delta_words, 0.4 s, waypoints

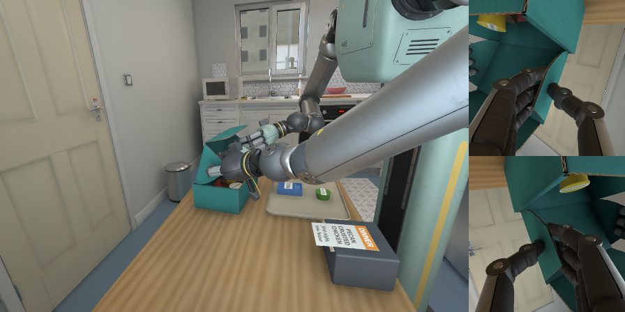R 7 222 761, -93 31 -22, 19 -13 -97, 0, tips 0 -11 143, 23 7 147, 0 6 146, -23 4 146. L -61 219 572, -61 30 74, -74 13 -66, 0, tips 0 8 144, 23 -7 147, 0 -8 146, -23 -8 146. Base. Camera 359, -1 32 95, 100 4 0

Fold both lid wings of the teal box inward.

R right 11 down 19 near 7 tipaway 0t500503499i500497498m500498499r500499499 L right 12 down 17 away 1 tipaway 0t500497499i500503498m500502499r500501499 B500500500
